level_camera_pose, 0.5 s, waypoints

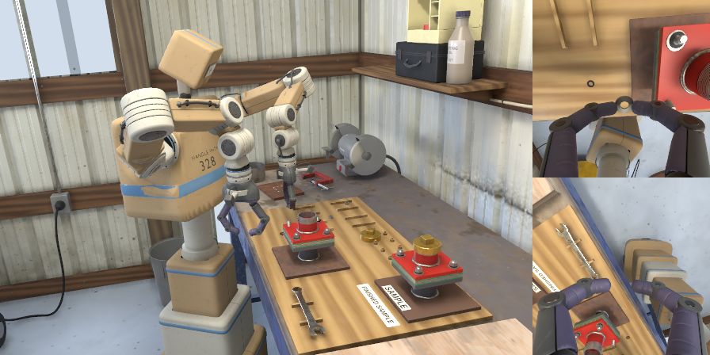R -87 498 1055, 0 100 1, -95 0 31, 24, tips 0 -21 130, 0 20 130. L 39 588 1446, 0 100 0, 17 0 -99, 17, tips 0 21 130, 0 -13 131. Base. Camera 740, -2 32 95, 100 7 0
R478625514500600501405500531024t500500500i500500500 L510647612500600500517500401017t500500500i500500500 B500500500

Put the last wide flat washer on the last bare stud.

R478625513500600500405500531025 L508642593500600501449501414002t500494497i500509496
